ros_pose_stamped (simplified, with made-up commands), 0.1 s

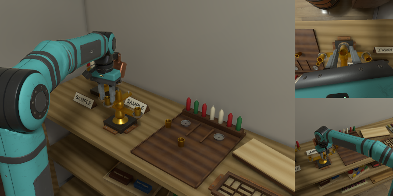R 544 333 160, 0 0 -100, -30 95 0, 36. Camera -80 -537 782, 60 62 -51, 71 -70 -2
pose: {position: {x: 0.5437, y: 0.3334, z: 0.1603}, orientation: {x: 0.154, y: -0.988, z: 0.002, w: 0.001}}
gripper: {position: 0.0359}

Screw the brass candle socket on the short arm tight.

pose: {position: {x: 0.5441, y: 0.3330, z: 0.1599}, orientation: {x: 0.436, y: -0.900, z: 0.001, w: 0.001}}
